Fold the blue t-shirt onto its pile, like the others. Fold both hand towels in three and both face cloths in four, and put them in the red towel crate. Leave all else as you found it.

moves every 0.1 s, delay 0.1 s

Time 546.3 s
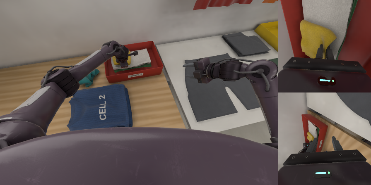C562 R565621347459571558540571442050e614595240 L470658397487586550521552417011e430583302 E500562

L498499498499500500500
hold
hold
L499499498500500500529
L499499497
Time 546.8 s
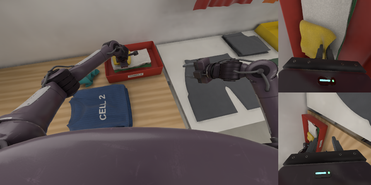C562 R565621347459571558540571442050e614595240 L470657397487586550521551417011e430583302 E500562

L499498496499500499500
L500497495
L500497495498500500500
L500497495498500500500
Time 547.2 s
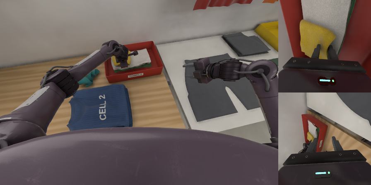C562 R565621347459571558540571442050e614595240 L470657396488586549521551417036e429583302 E500562

L501496495
L500497495499500499500
hold
L499498498
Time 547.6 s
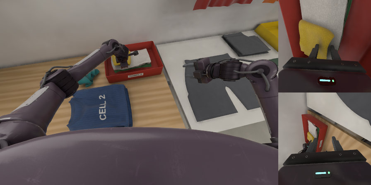C562 R565621347459571558540571442050e614595240 L470656395488587548522549416040e429583302 E500562

hold
hold
hold
L500495494498500500500
L501491490496500499500
